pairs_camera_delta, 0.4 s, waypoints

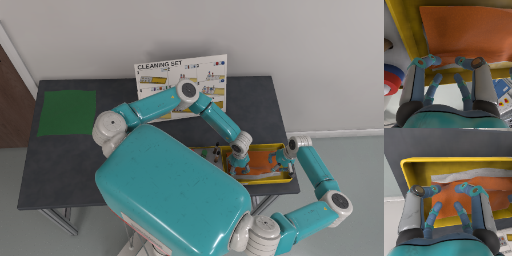R 376 167 1442, -22 48 85, -75 -64 17, 39, tips 0 -26 123, 26 0 123, 0 26 123, -26 0 123. L 204 177 1422, 6 57 82, 64 -66 41, 39, tips 0 26 123, 26 0 123, 0 -26 123, -26 0 123. Base. Camera 2167, 8 -48 -87

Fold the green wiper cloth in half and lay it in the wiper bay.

R: position x=-1 y=-37 z=-39 grip=+10 thumb thumb_x=+0 thumb_y=-5 thumb_z=+0 index index_x=+6 index_y=+0 index_z=+0 middle middle_x=+0 middle_y=+5 middle_z=+0 ring ring_x=-6 ring_y=+0 ring_z=+0 | L: position x=-1 y=-36 z=-40 rotation rx=+1.2 ry=+0.1 rz=+0.1 grip=+9 thumb thumb_x=+0 thumb_y=+4 thumb_z=+0 index index_x=+5 index_y=+0 index_z=+0 middle middle_x=+0 middle_y=-6 middle_z=+0 ring ring_x=-6 ring_y=+0 ring_z=+0 | base forward=+0 left=+0 turn_left=+0.0
